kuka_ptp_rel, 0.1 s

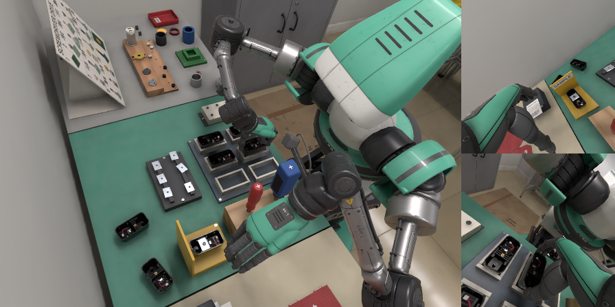R joints 123 47 -93 119 136 -101 -105, 363 -125 841, 0 2 -100, -100 -2 0, 75, tips 15 -1 124, 23 89 125, 6 89 125, -10 43 56, -22 42 51. L joints 99 40 -34 110 58 -117 44, 570 189 1002, 0 1 -100, -100 -1 0, 96, tips 15 12 123, 21 -106 124, 4 -106 125, -13 -107 122, -28 -104 102. Torso joints 89. Base. Camera 775 337 1584, -35 -49 -80, -89 45 11

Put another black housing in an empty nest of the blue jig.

R: PTP_REL {A1 -0.33, A2 0.04, A3 -0.14, A4 0.15, A5 -0.57, A6 0.30, A7 -0.12}
R: GRIP(60.3)
